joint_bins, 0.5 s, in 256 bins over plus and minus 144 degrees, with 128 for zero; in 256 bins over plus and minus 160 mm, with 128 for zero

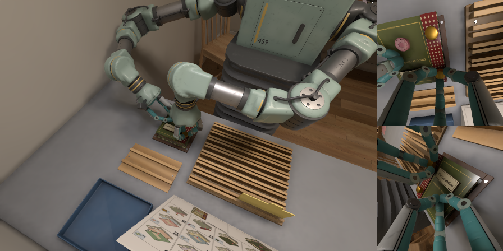R joints 45 66 -54 103 -86 81 -95, 418 -245 50, -5 74 -67, 5 -67 -74, 0, tips 0 -9 147, 7 3 147, -6 3 146. L joints 78 -12 -81 71 -146 120 154, 459 -161 57, 0 0 -100, -40 91 0, 15, tips 0 16 146, 13 -8 146, -14 -8 146. Torso joints 312. Base. Camera 770 4 588, -53 -26 -81, -47 88 2

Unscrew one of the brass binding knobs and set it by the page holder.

128 128 128 128 128 128 128 0 128 128 128 128 128 128 128 128 128 131 128 124 128 136 123 100 30 128 138 132 140 122 134 117 121 134 128 128 128 128
